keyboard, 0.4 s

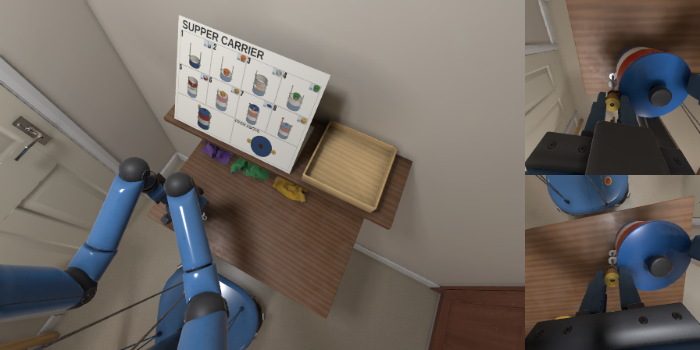R -210 860 244, 0 100 0, -89 0 46, 23. L -337 860 286, 0 100 0, 73 0 -68, 22. Base. Camera 1037, 2 92 40, 100 -2 0

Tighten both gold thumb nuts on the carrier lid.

R> q3 z11 L> x7
